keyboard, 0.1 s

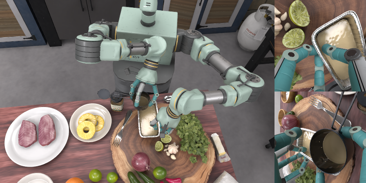R 30 869 466, -26 69 -67, 30 72 63, 77, tips 0 -45 146, 41 24 147, -41 24 147. L 113 918 367, -26 97 -3, -96 -26 -11, 6, tips 0 12 146, 7 -6 146, -9 -8 145. Camera 1019, 2 86 51, 100 -2 0

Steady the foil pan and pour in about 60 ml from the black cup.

R> x15 L> x6
